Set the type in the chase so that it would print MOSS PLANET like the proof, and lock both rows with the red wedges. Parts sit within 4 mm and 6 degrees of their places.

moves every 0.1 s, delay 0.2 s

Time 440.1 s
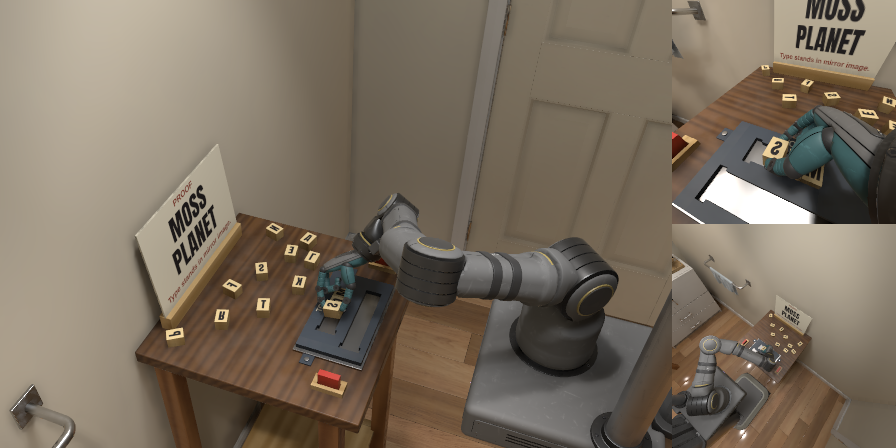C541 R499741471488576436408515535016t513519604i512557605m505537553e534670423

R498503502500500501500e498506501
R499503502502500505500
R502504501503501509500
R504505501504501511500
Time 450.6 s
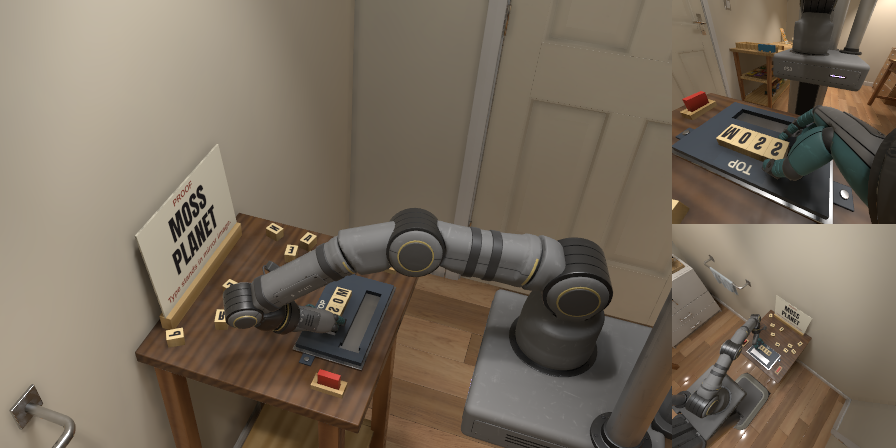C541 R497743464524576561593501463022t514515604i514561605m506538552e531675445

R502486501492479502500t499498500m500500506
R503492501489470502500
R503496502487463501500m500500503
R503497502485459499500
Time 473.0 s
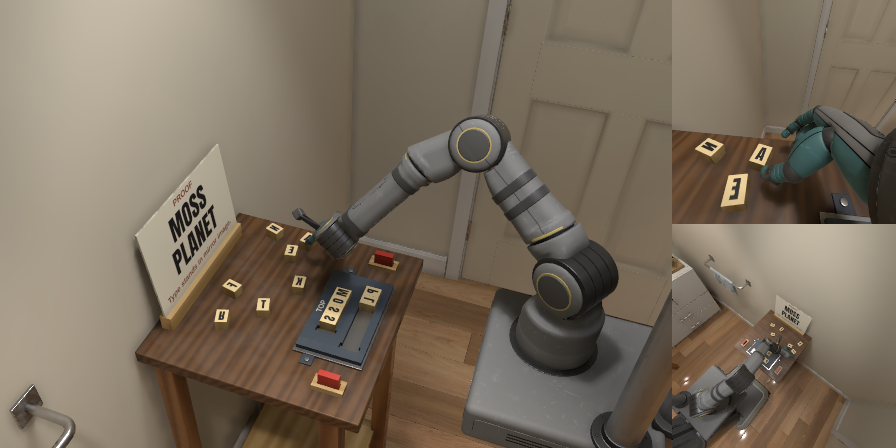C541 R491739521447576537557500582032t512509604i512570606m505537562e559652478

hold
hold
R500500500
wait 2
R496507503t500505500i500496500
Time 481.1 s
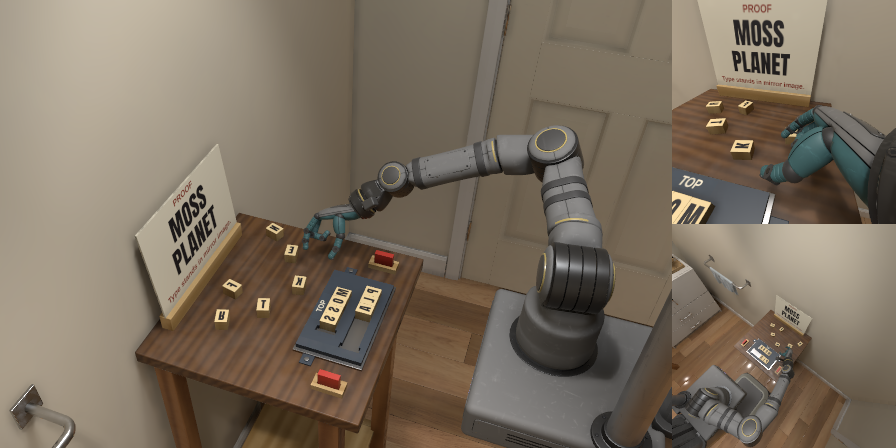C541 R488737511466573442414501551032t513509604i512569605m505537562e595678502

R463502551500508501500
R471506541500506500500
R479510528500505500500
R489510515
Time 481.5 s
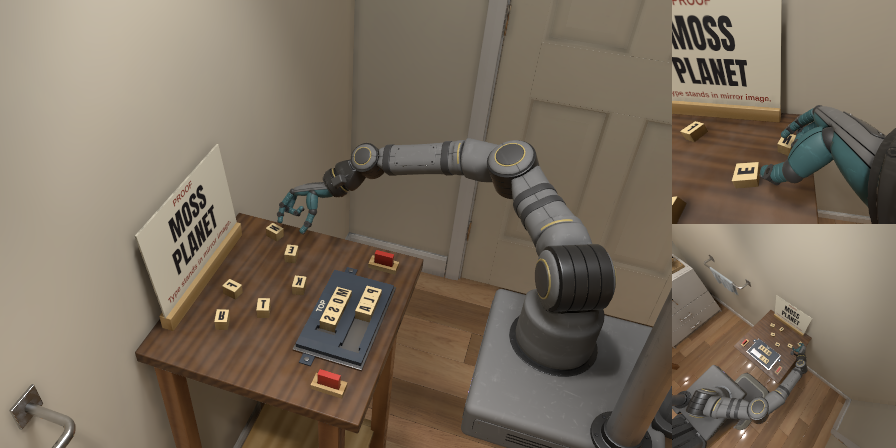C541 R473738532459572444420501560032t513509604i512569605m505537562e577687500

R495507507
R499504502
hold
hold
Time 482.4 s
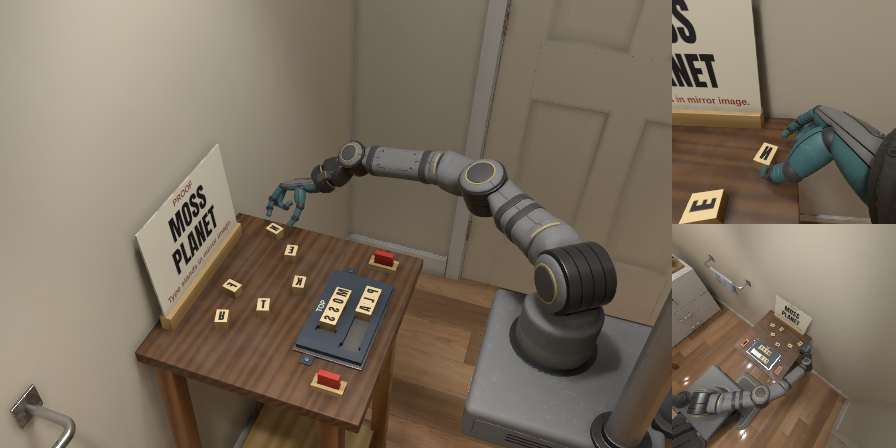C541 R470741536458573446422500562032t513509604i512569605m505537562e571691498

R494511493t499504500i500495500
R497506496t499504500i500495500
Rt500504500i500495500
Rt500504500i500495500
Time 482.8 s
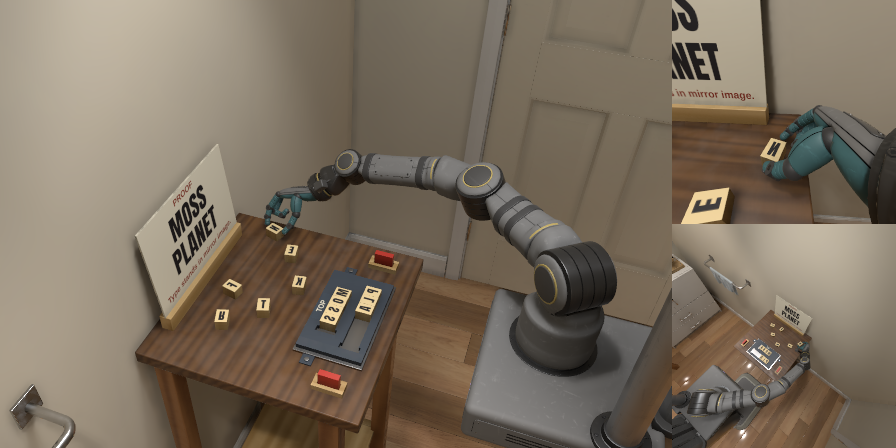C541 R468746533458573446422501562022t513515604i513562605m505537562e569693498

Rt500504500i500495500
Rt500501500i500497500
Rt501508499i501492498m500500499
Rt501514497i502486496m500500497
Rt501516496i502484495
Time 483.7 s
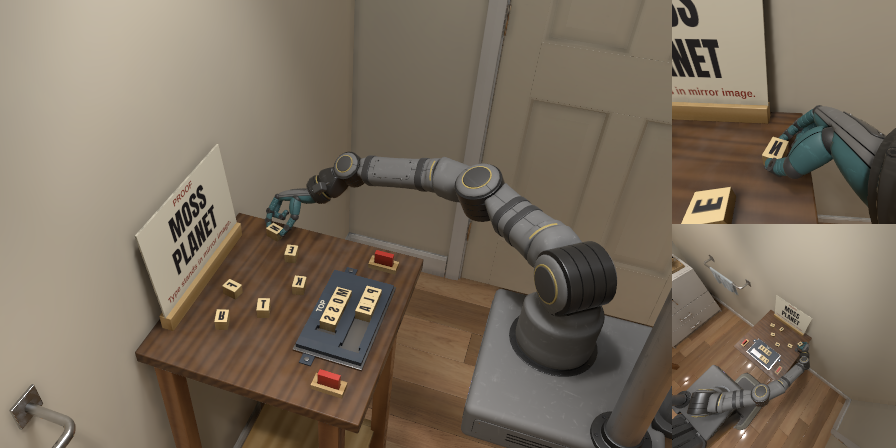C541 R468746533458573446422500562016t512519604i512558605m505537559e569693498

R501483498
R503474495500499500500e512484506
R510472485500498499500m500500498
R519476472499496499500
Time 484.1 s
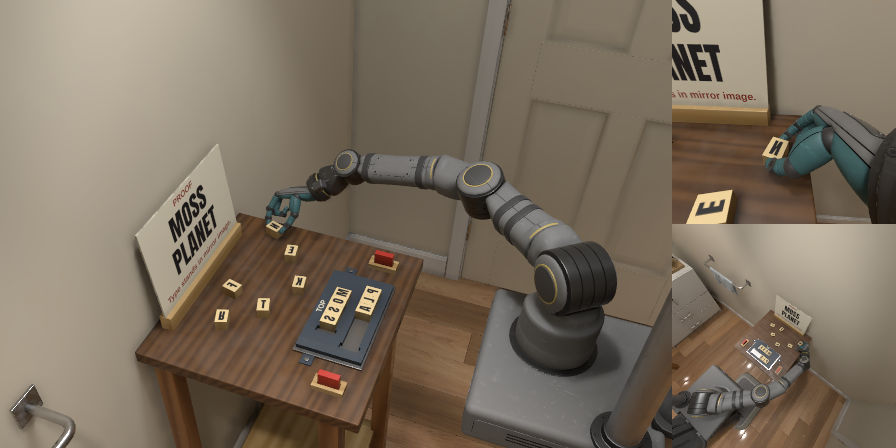C541 R468742533458573446422500562016t512519604i512558605m505537556e571690499

R529485457498494498500
R536493448497493497500m500501498
R539498442497492496500
R540499440497492496500
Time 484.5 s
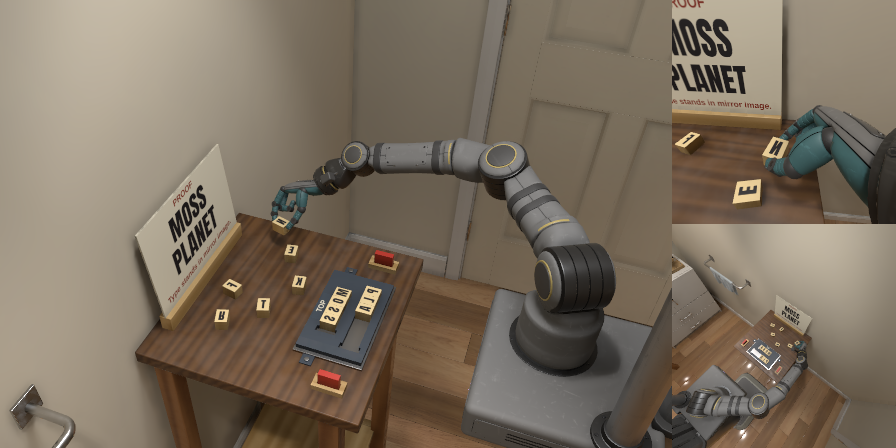C541 R477734519463573442418503557016t512519604i512558605m505537554e585678502

R540499439497491496500
R540499439498491496500
R540500439498491496500
R540500440498491496500
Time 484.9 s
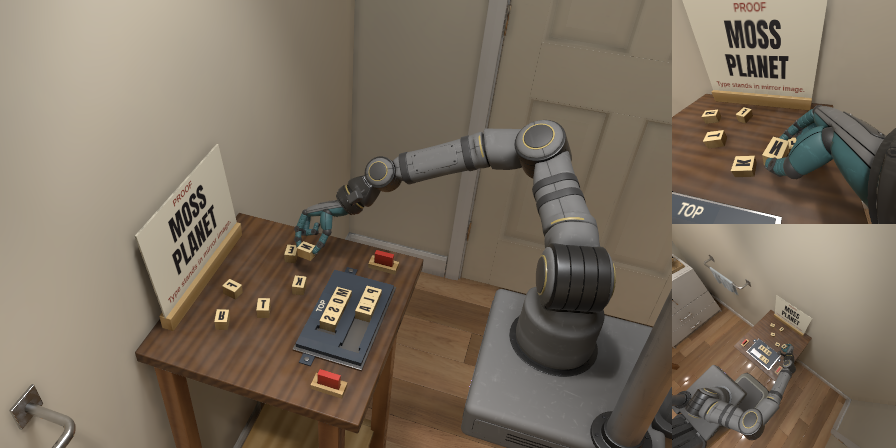C541 R492734497472573437413508549016t512519604i512558605m505538553e599668500

R539500441497491496500
R536499444498492497500
R529499454498493497500
R521500466
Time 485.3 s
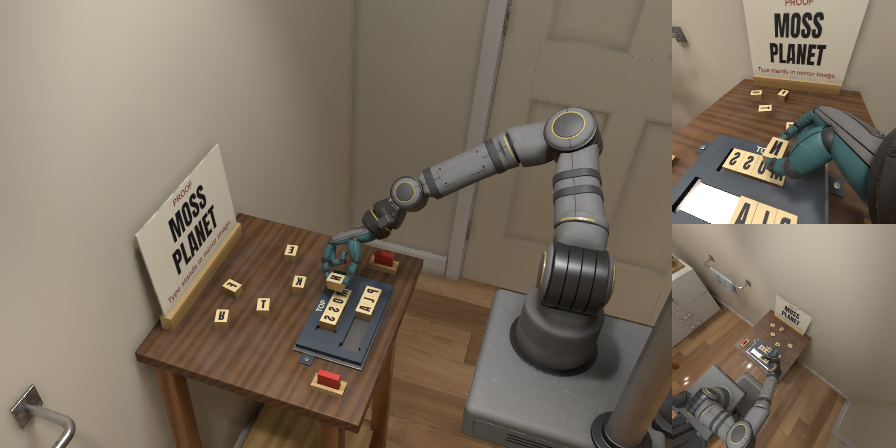C541 R505734478481572434410513541016t512519604i512558605m505538553e607660495

R512502481499497498500
R505504492
R501510498
R500515500
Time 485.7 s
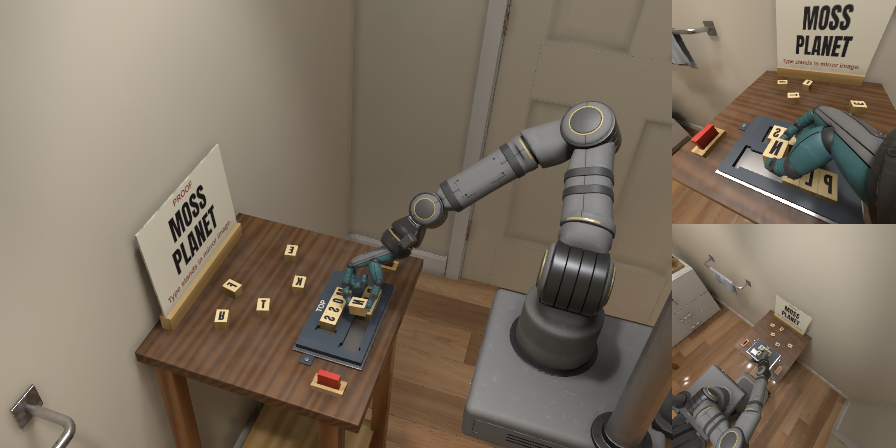C541 R512735466486572432408516536016t512519604i512558605m505538553e610657493

R499515500
R499511500
hold
hold
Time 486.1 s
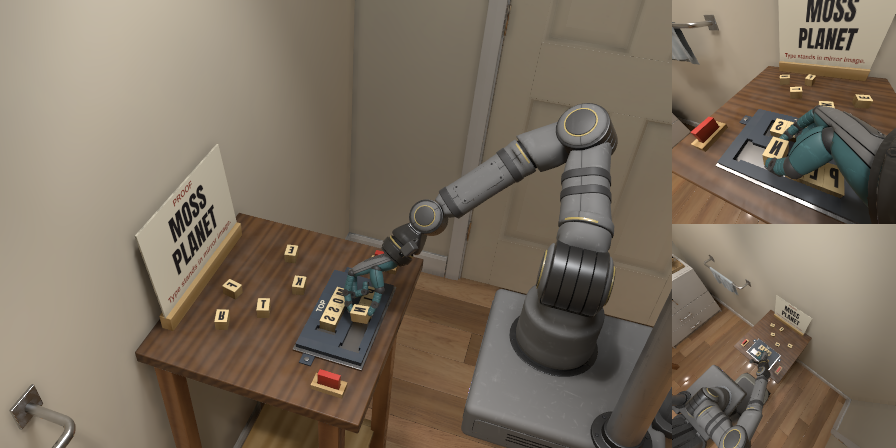C541 R512740466486572432408516535016t512519604i512558605m505538553e608660495

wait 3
R500501501
R501503501499500500500
R501505502
R500505502499500501500
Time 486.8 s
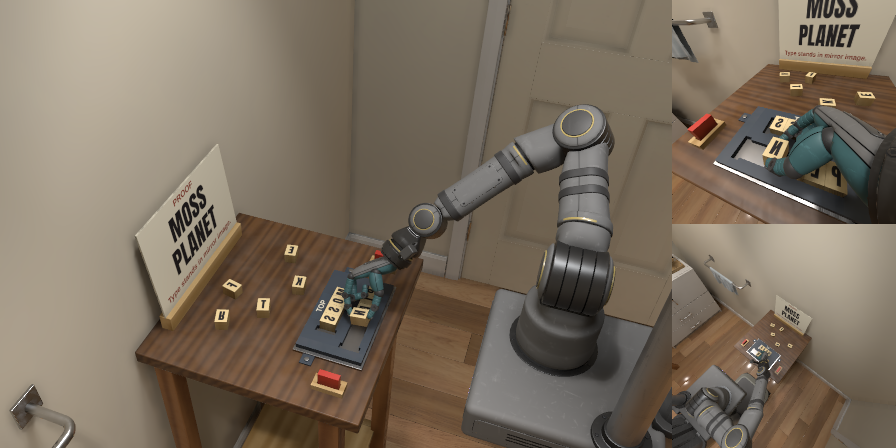C541 R512741466486572432408516535016t512519604i512558605m505538553e608660495

R498504502
R498503502501500504500
R500503501503500508500
R503504501504500511500
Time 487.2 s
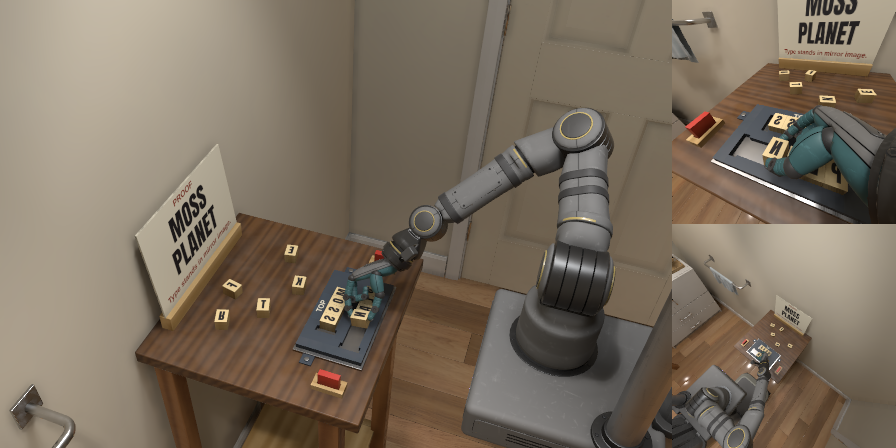C541 R512742466485571431408514535016t512519604i512558605m505538553e609663496

R504505501504500510500
R503505501503500507500
R501504501
R500503501
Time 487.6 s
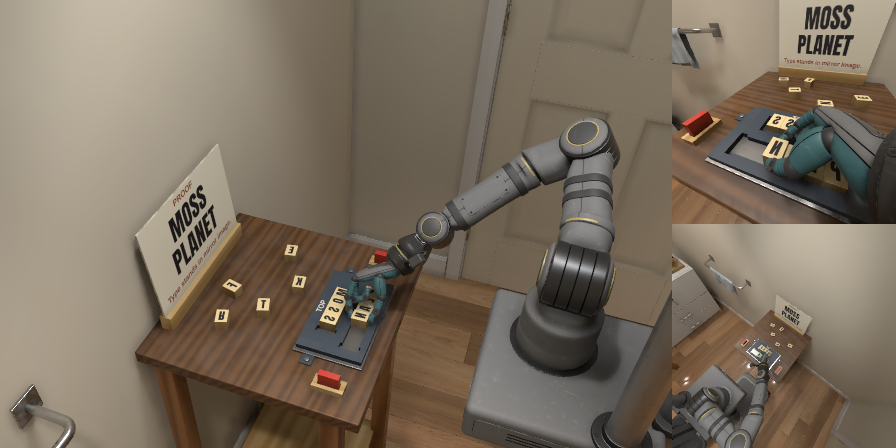C541 R513744467477572434407503536016t512519604i512558605m505538553e615670497

hold
hold
R500500501t500516496
Rt500508499i501492499
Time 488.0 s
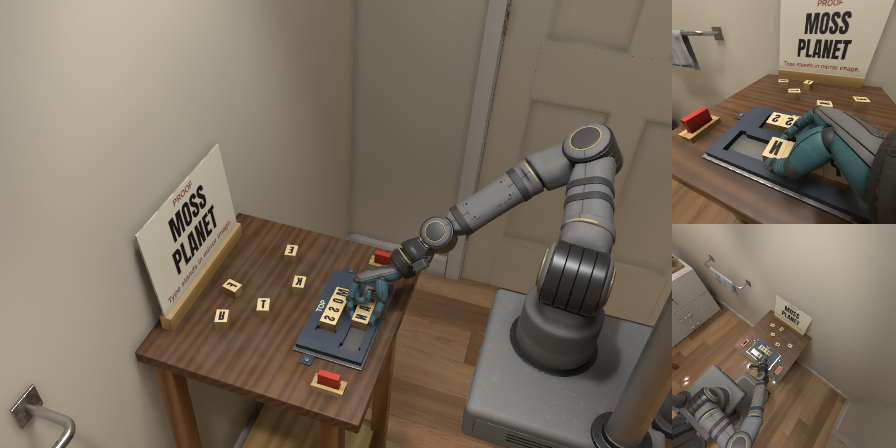C541 R513745467476572435407500536018t513518604i512559605m505538553e615671497

R500499501t500499500i499500500
Ri500501500
Rt500498500i500501500
R500497500t500498500i500502500
R499493500t500497500i500503500
R498487501500501500500t500492500i500510500m500499504
R497482505500504500500t500493500m500500505
R491483514500512500500i501506500m500500505
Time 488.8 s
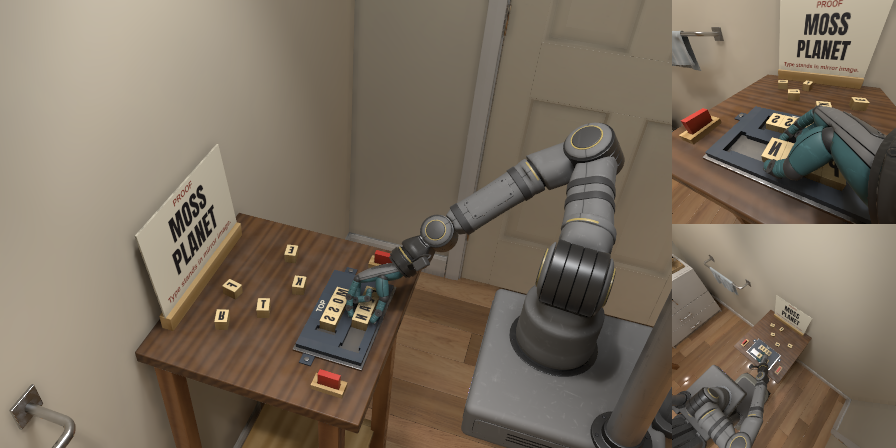C541 R513743467476572435407500536022t513515604i512562605m505538553e616669497

R485487524501521500500m500500505
R476493535501531499500m500499504
R471498542501538499500m500499504
R468500547501543499500e437456480
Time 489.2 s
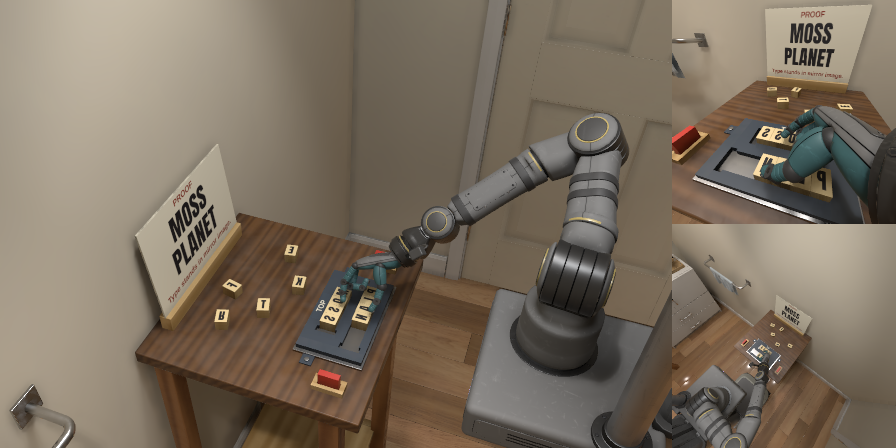C541 R509738473465572441414501552032t513509604i513569605m505537559e611659494

R467500550502545499500e431463475
R466498551502545499500e430474474
R465498550502545498500e434487476
R466499548502544498500e440500482
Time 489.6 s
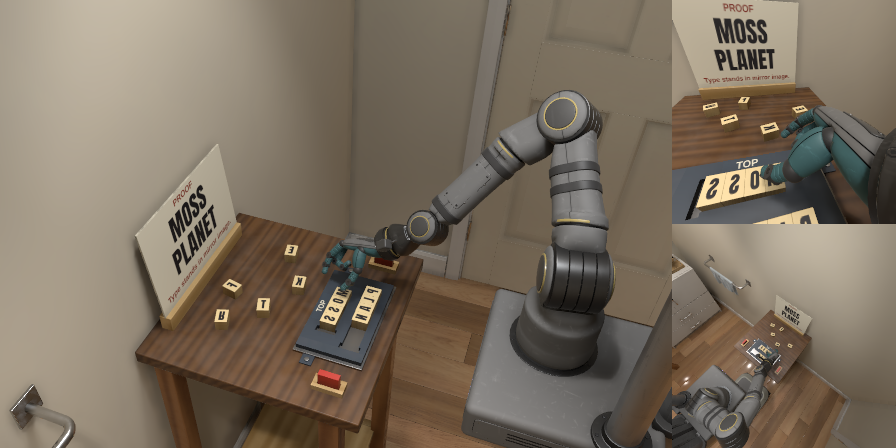C541 R497738491441573466452501588032t513509604i513569605m505537562e589646487

R468502543501541497500e448511488
R476506533501532498500e459517495
R483510522500522498500
R492510512500512499500
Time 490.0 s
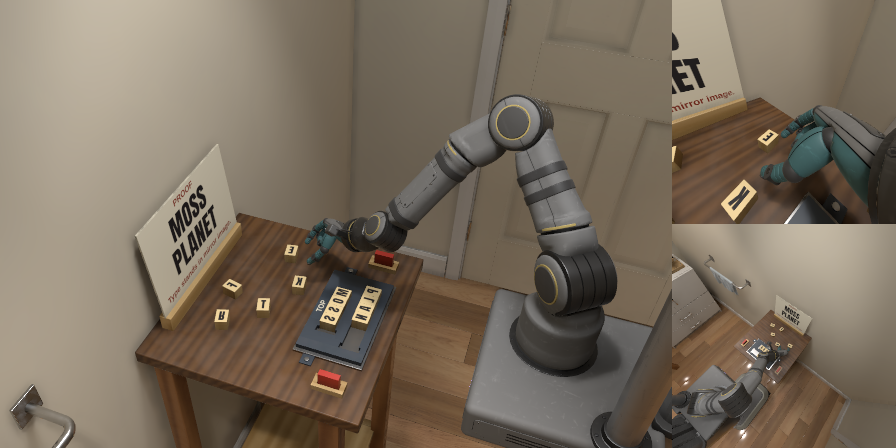C541 R484738511434575504507501600032t513509604i513569605m505537562e570648482

R497508505
R499504502
hold
hold
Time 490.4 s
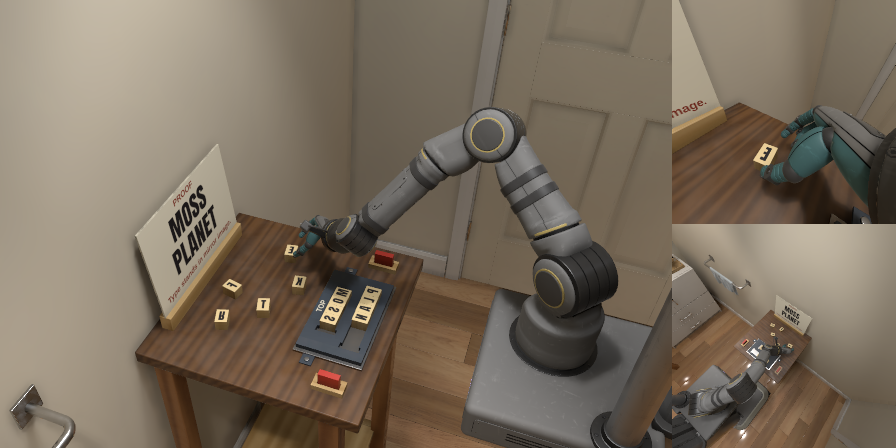C541 R482740514435576511517501598032t513509604i513569605m505537562e565652483

hold
hold
R495507501t500505500i500495500
R490514501
R489515502t500505500
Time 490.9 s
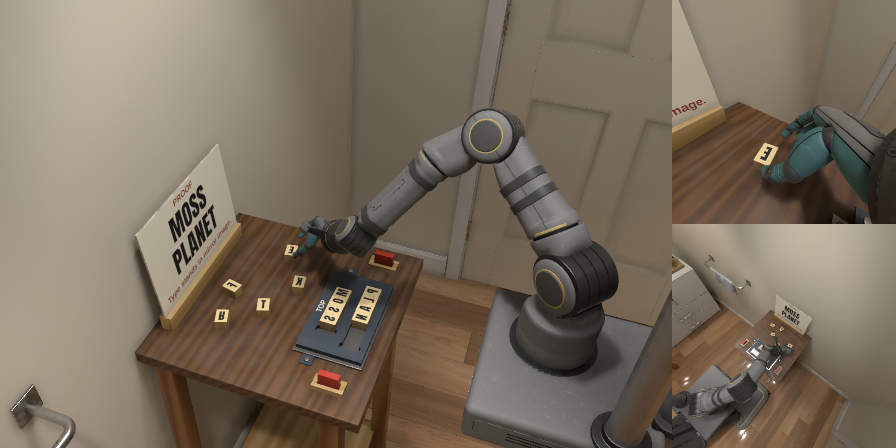C541 R481741514435576511517501599031t513509604i513569605m505537562e565652483

R492512502t500504500i500495500
R496506501t500504500i500495500
Rt500504500i500495500
Rt500504500i500495500
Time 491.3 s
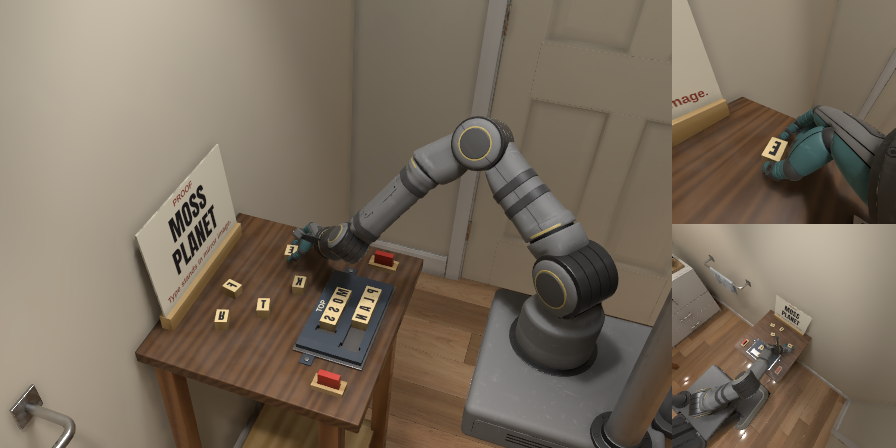C541 R478746515436576511517501599021t513515604i513561606m505537562e561657484

Rt500504500i500495500
Rt500499500i500499500
Rt500506499i500494498
Rt501512497i502488496m500500497
Rt501517496i502484495
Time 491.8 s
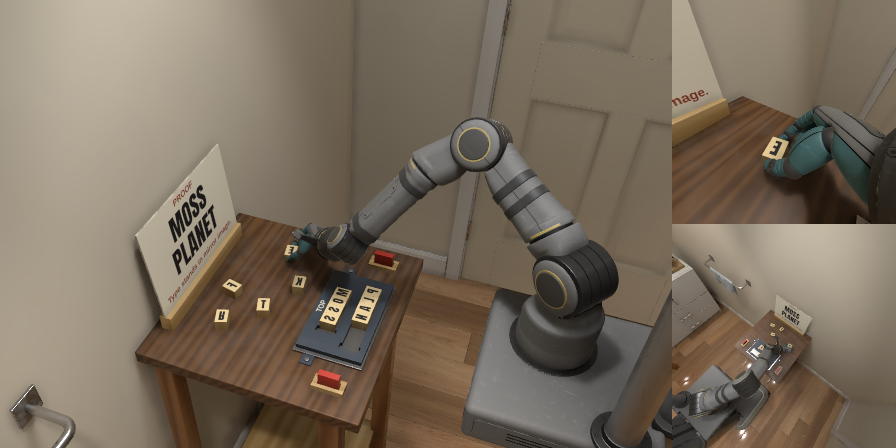C541 R478746515436576511517501599018t513517605i513558605m505537562e561657484

hold
Rt501516496m500500497
R500497500
R500492500m500500497
R500483499500499500500
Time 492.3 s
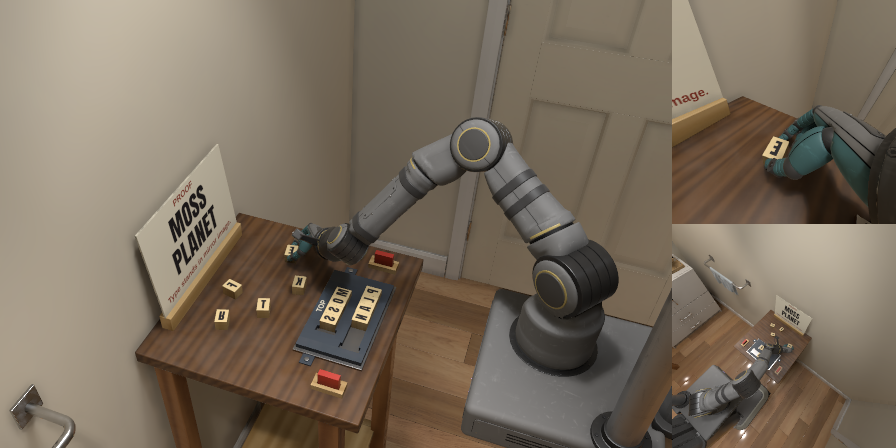C541 R478746515436576511517501599016t513518604i513557605m506537558e561657484

R502476497500497500500m500500497
R508473488499490500500
R516476476498481500500
R525484462497470500500m500501498e541471496
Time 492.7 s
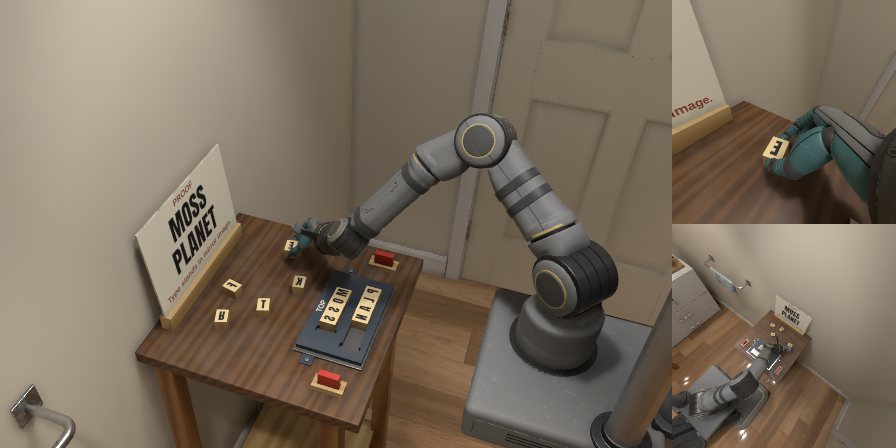C541 R478740514435576509515501599016t513518604i513557605m506537555e565651482

R531492452496462499500e548478502
R535498446495458498500e553488508
R536500443494456498500
R535500442494455498500
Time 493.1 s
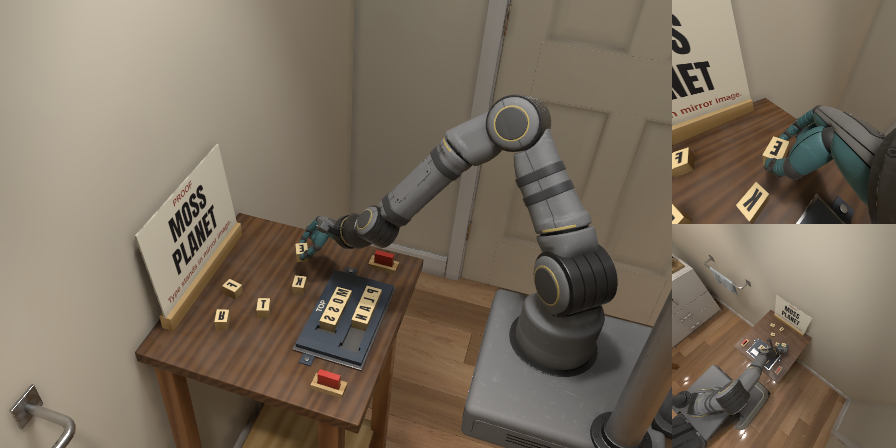C541 R487734499437576482477504597017t513518604i513557605m506538553e581642481

R534499442495455497500
R532499444496456497500
R530499448497459497500
R523499458497467497500
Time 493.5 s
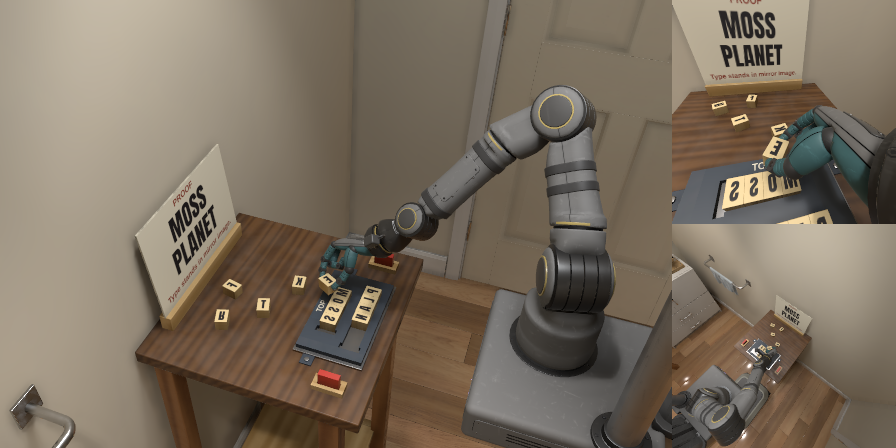C541 R500734476460576448430511570017t513518604i513557605m506538553e598645486

R516499470498476498500
R509502483498486499500
R504505493
R501510498
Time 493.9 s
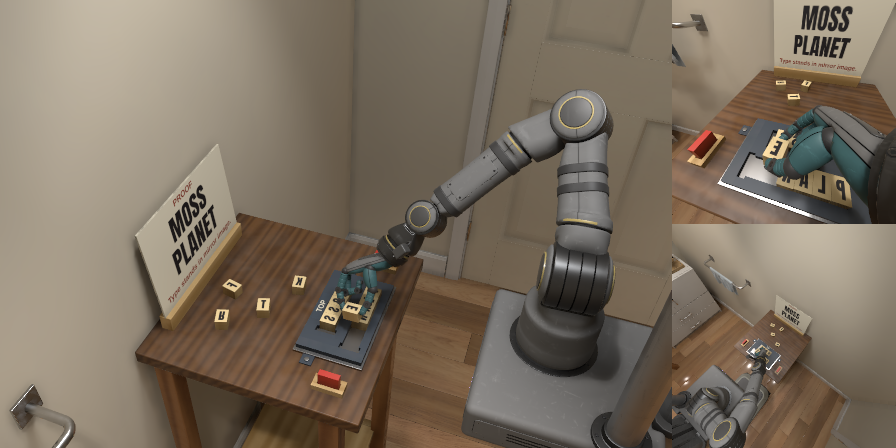C541 R509734461485575436409515539017t513518604i513557605m506538553e603650489

R499514500500499500500
R499514500
R499510501
R499505501
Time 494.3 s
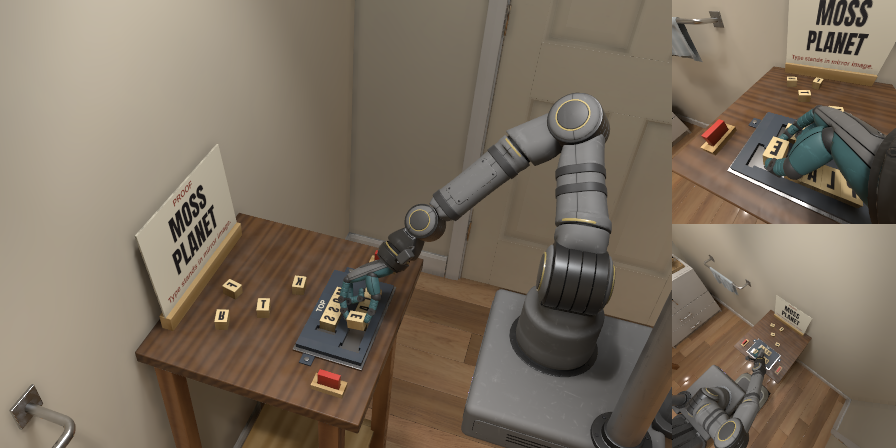C541 R510739460488574434408516535017t513518604i513557605m506538553e602653492

hold
R500500500
R500500500
hold
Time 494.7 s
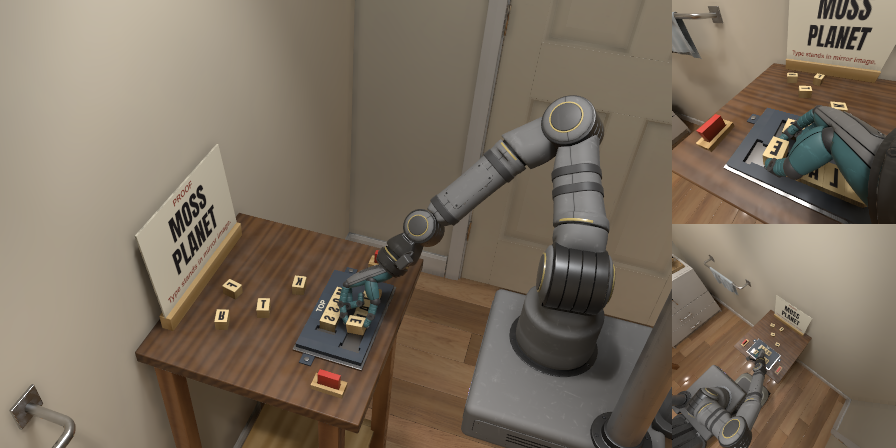C541 R510740460488575435408516535017t513518604i513557605m506538553e601654493

hold
R500501500
R500503500499500499500
R500506501
R499506501499500499500
R498504501
R498502501501500502500
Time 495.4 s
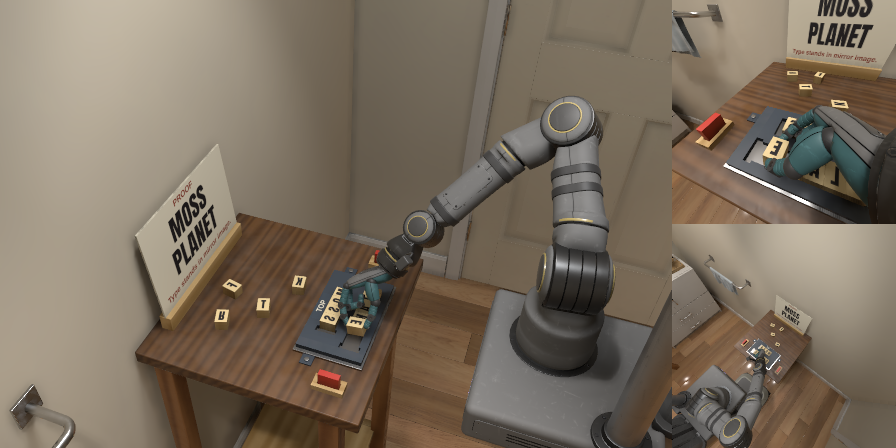C541 R510742460488574434408517535017t513518604i513557605m506538553e600655493

R500503501502500506500
R502504501503500510500
R503505501504500511500
R503505501504500509500
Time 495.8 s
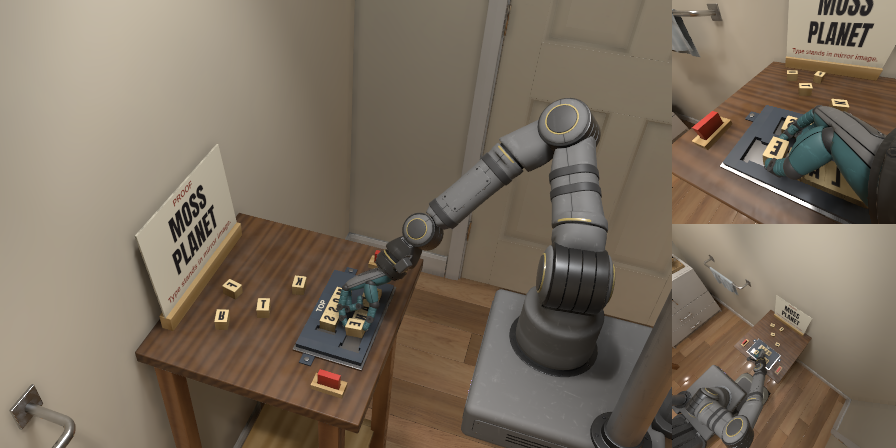C541 R510743460485574435407512535017t513518604i513557605m506538553e603659495

R502504501
R501503501
hold
hold
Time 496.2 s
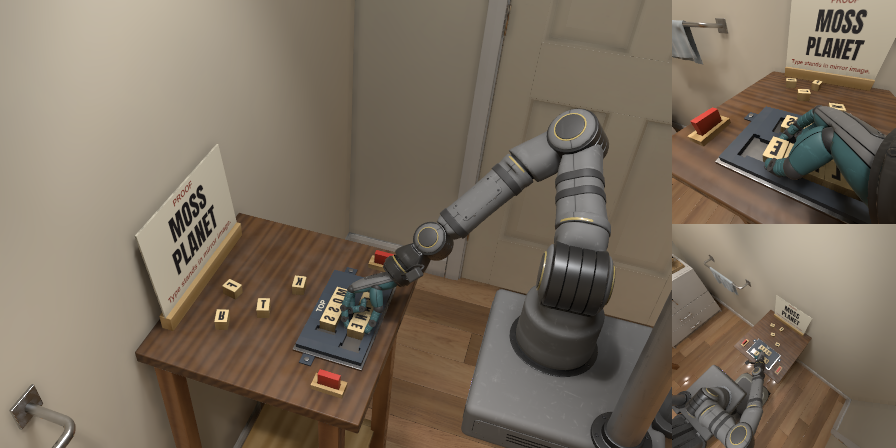C541 R511745461478575438406502535017t513518604i513557605m506538553e607664497

R500500501t501514497i501487497
Rt500506499i500495499
Rt500499500i500501500
R500499500
R499497500t500498500i500502500
R499493500t500498500i500502500
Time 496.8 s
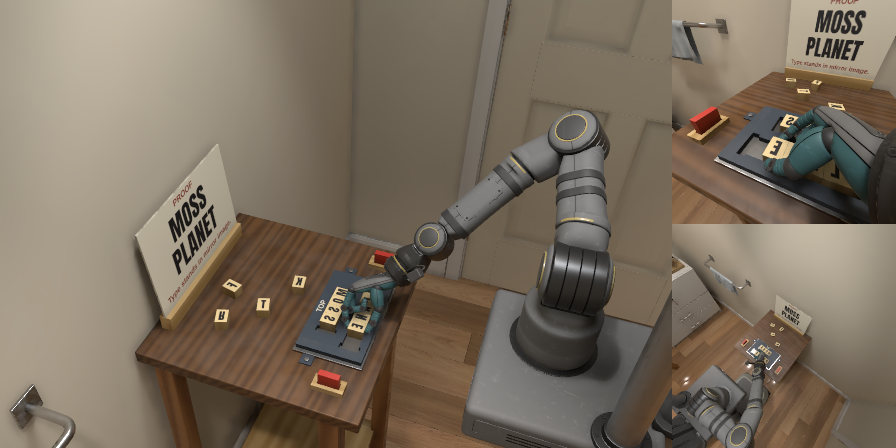C541 R511745461478575438406501535019t513517604i513559605m506538553e607664497

R497486501500502500500t500495500i500504500
R494481502500506500500t500492500i500509500m500499504
R483482505500515500500t500494500m500500505
R472488509500525500500t500496500m500500506
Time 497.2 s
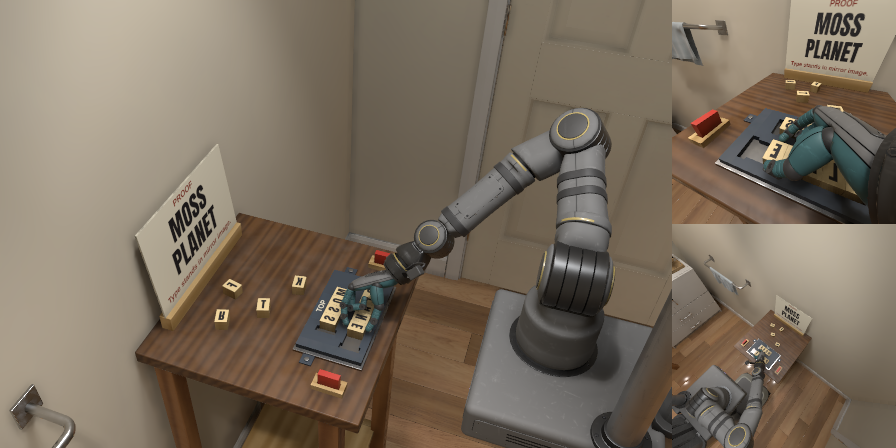C541 R510741461477575438407502537023t513514604i513562605m506538553e607660495

R460494513500536500500m500500505
R453498515501543500500m500500504e432472478
R449499516501546500500m500499503e425482475
R447499517502547500500e425495475
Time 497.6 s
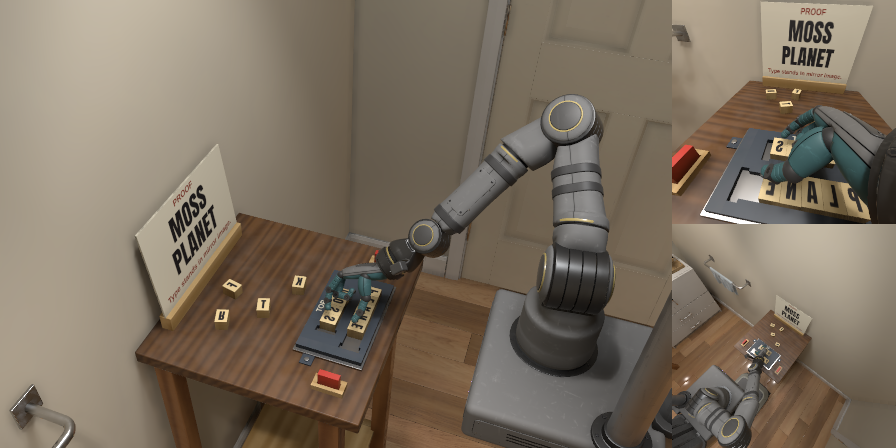C541 R499737465458575449424502565031t513509604i513569605m506537560e591649489

R448500516502546500500e429508476
R452501514502544499500e435520479
R462506510501536498500
R473510507501526498500
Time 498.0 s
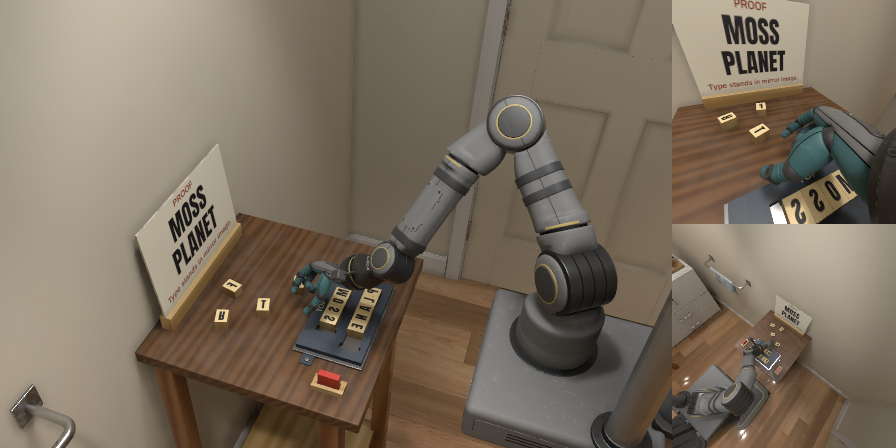C541 R477737473436576485478501598032t513509604i513569605m506536562e565650481

R485511504500515499500
R494508502
R499504501
hold
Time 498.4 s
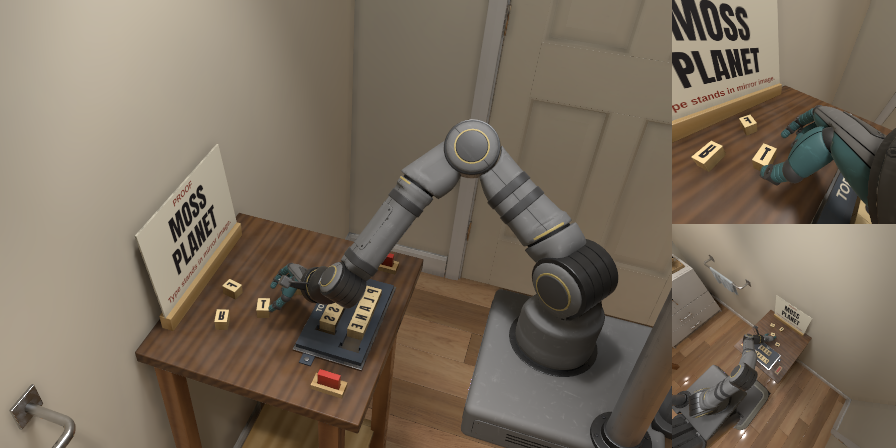C541 R470740476436577501502501600032t513509604i513569605m506536562e555657478

hold
R500500500
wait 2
R495507500t500505500i500495500
R490514500
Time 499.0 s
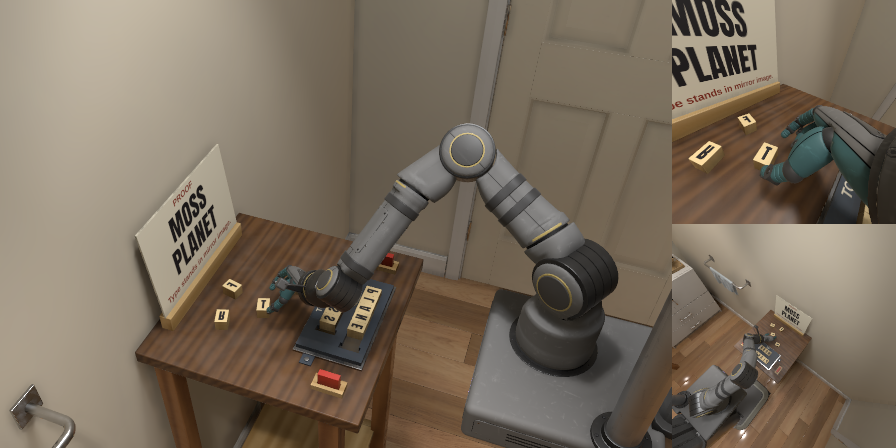C541 R470741476436577501503501600032t513509604i513569605m506536562e554657478

R488516500t500505500i500495500
R491511501t500504500i500495500
R495505501t500504500i500496500
Rt500504500i500496500
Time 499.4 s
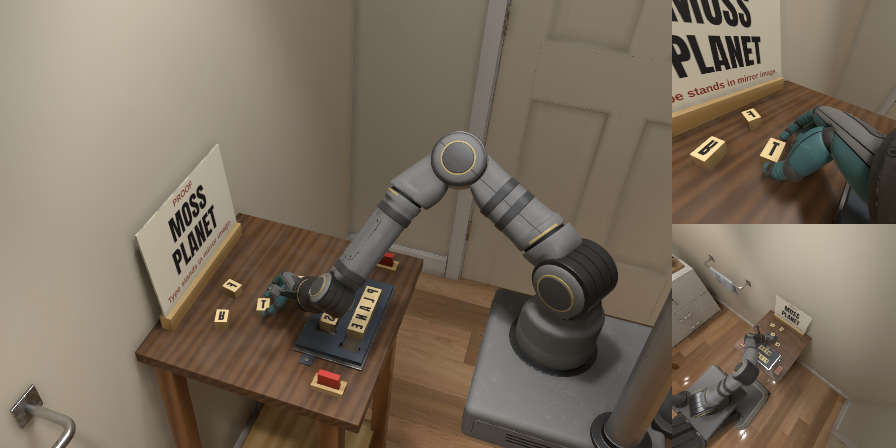C541 R466746476436577501502501600023t513514604i513563605m506536562e551662478

Rt500504500i500496500
Rt500504500i500496500
Rt500504500i500496500
Rt500505499i500496499
Rt500511498i501490498m500500498
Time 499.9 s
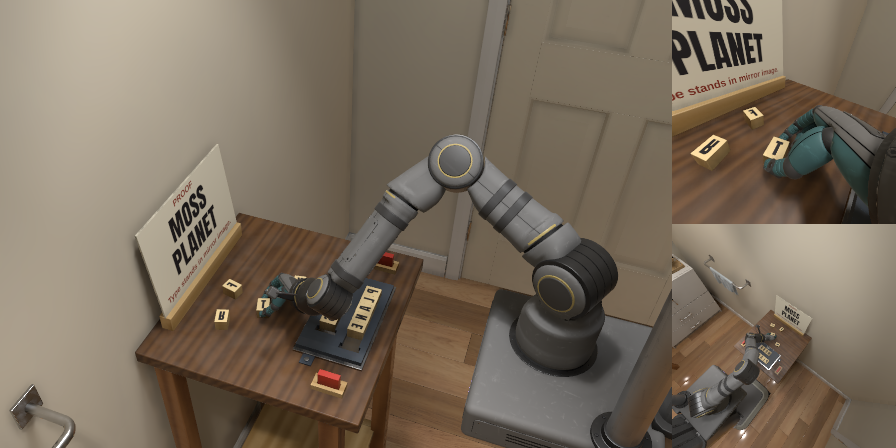C541 R466746476436577501502501600017t513518605i513559605m506536562e551662478

Rt501516496i502485496m500500497
hold
Rt501516496i502483496m500500497
R500497500i502483495m500500497
R501492500
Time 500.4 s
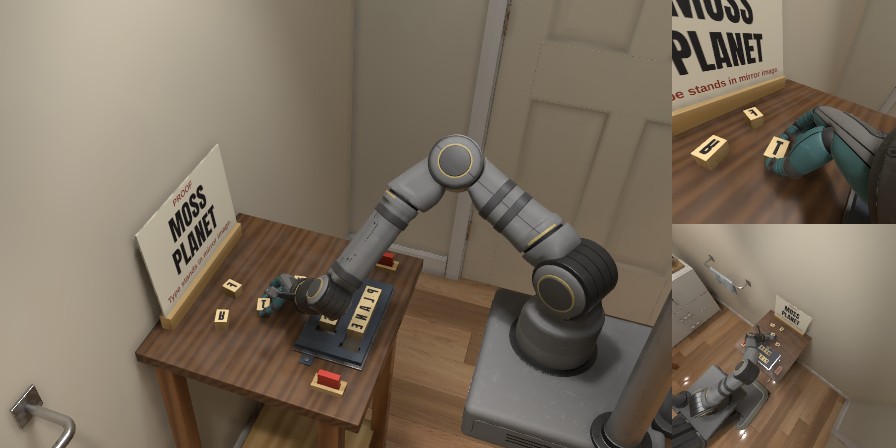C541 R466746476436577501502501600016t513519604i513558605m506536558e551662478

R502483500500499500500m500500497
R505475499500496500500
R515472495499487500500e528473506
R527476490497477500500t501517496m500501498e542467510
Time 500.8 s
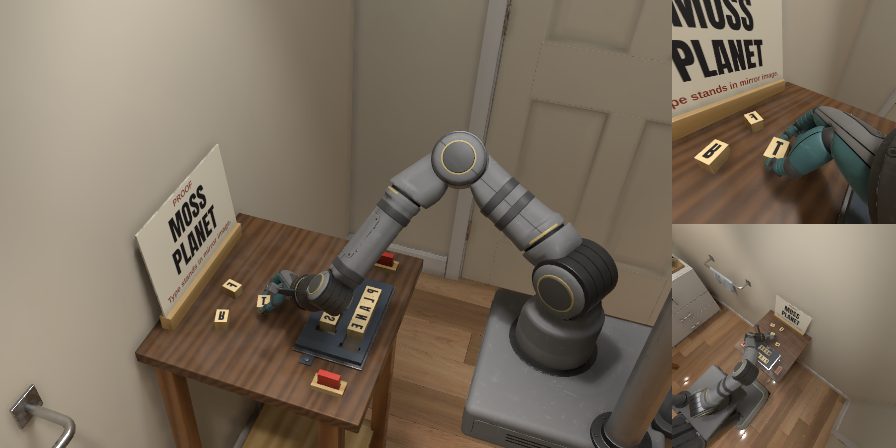C541 R466741475436577500501501600016t513519604i512558605m506536555e553658478

R540485484496467499500e554466513
R548493480495459499500e561471514
R553498476494455497500e564481515
R555500475494453496500
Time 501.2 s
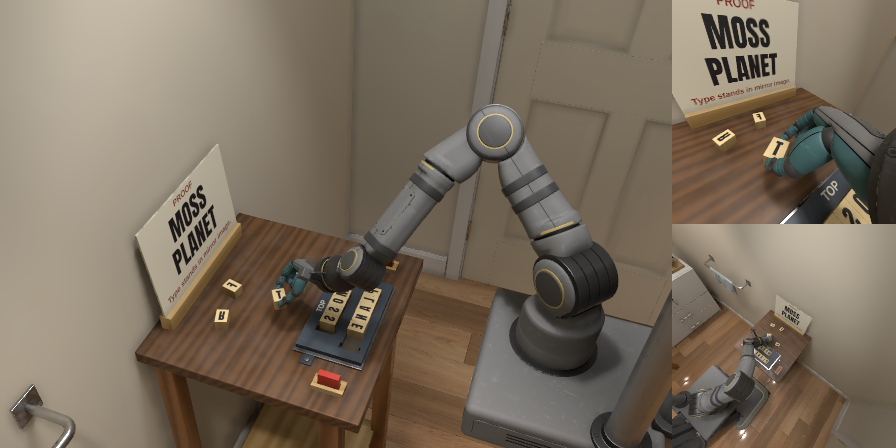C541 R481734468443576469458505591016t513519604i512558605m506537554e570647482

R554500475495453496500
R551501476496455496500
R542500480497462496500
R532500485498471497500
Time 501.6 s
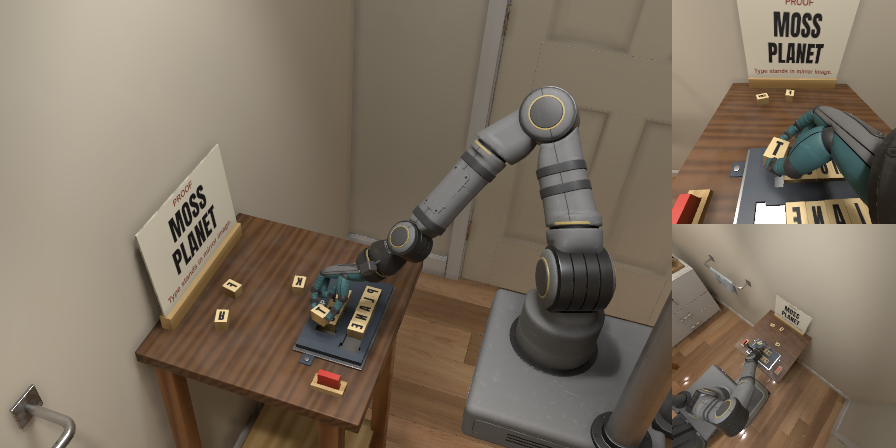C541 R501734458473576441417513554016t513519604i512558605m506537553e592645486

R518501492498483498500
R508504496499492499500
R501510499499497499500
R500515500
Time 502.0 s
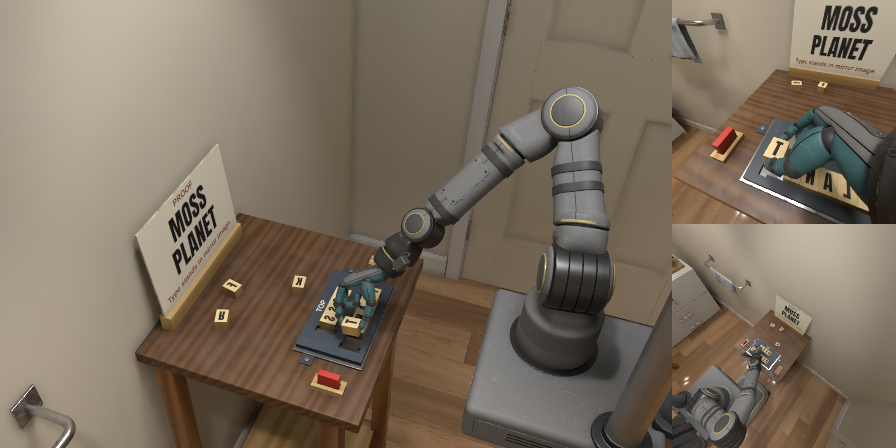C541 R508735454487576436408515536016t513519604i512558605m506537553e598647488

R499515500
R500511501
hold
hold
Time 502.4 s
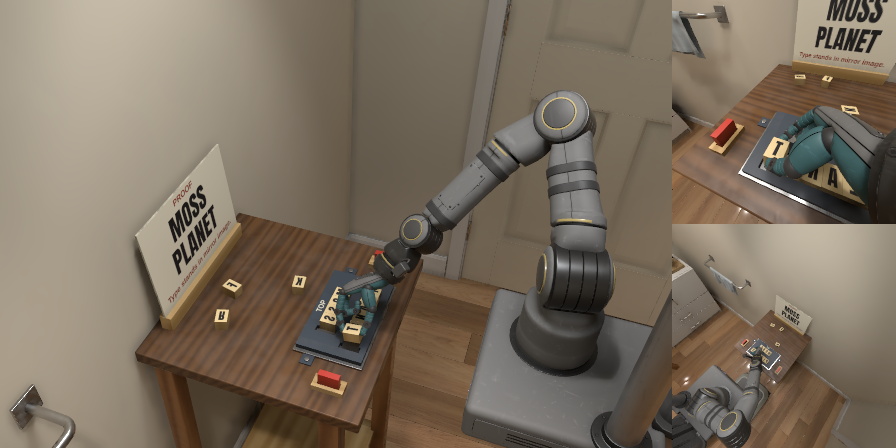C541 R508740454488575435408516535016t513519604i512558605m506537553e596650491

R499500500
hold
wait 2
R500501500
R500503501
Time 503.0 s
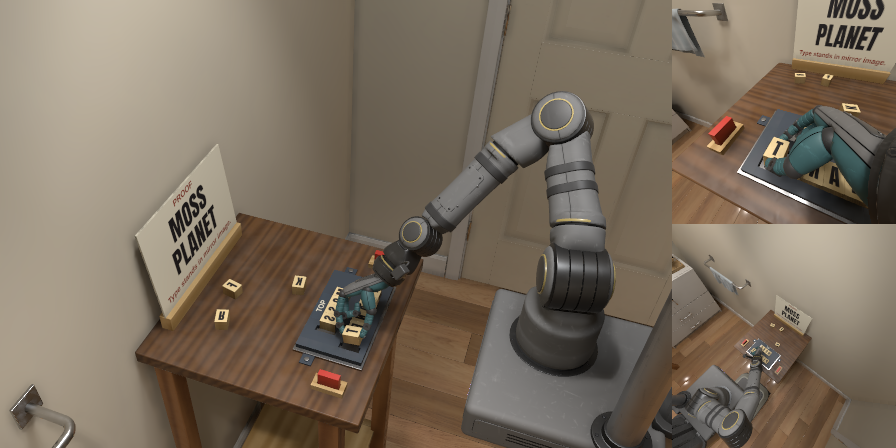C541 R508740454488575435408516535016t513519604i512558605m506537553e596651491

R499505501499500500500
R497504502499500501500
R497503501500500502500
R499503501502500506500
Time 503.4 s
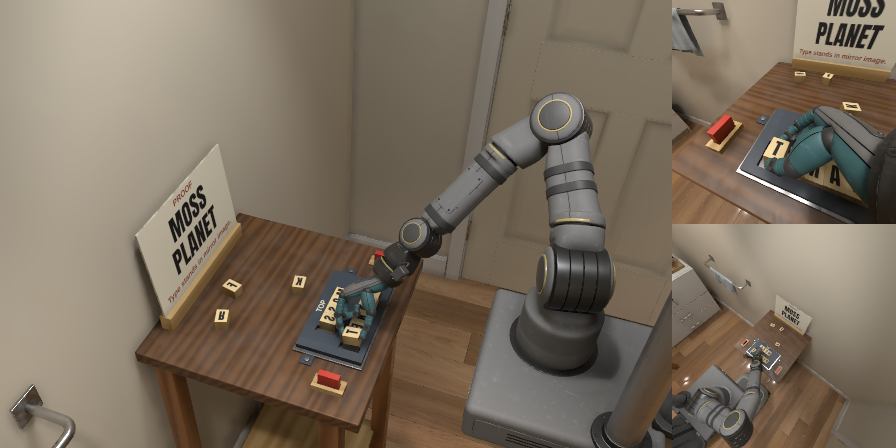C541 R508742455488575435408516535016t513519604i512558605m506537553e595652492

R502504501503500509500
R504505501504500511500
R503505501504500509500
R502504501502500506500
